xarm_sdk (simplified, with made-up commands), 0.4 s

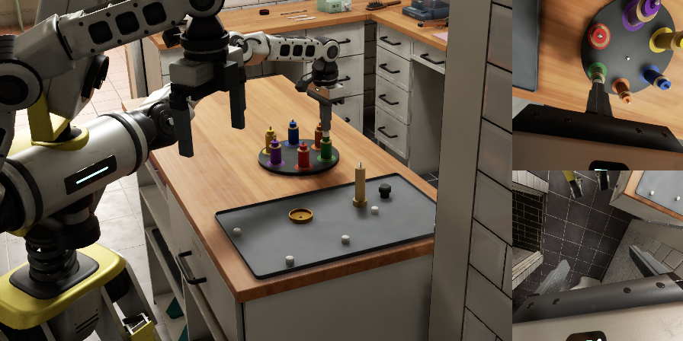R 403 4 432, 0 0 -100, 0 100 0, 110. L 113 782 109, 0 0 -100, -90 44 0, 0. Base. Camera 1071 -747 848, -56 71 -43, 80 60 -5
right.set_servo_cartesian([403.5, 3.7, 432.1, 180.0, 0.0, 180.0])
right.set_gripper_position(850)
left.set_servo_cartesian([112.8, 781.7, 109.4, -179.8, 0.3, -116.3])
left.set_gripper_position(0)
base.move(0.0, 0.0, 0.0)

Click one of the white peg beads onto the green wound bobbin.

right.set_servo_cartesian([403.6, 4.7, 431.9, 180.0, 0.0, 180.0])
left.set_servo_cartesian([113.3, 781.3, 91.1, -179.8, 0.0, -116.4])
base.move(-0.1, 0.0, 0.0)
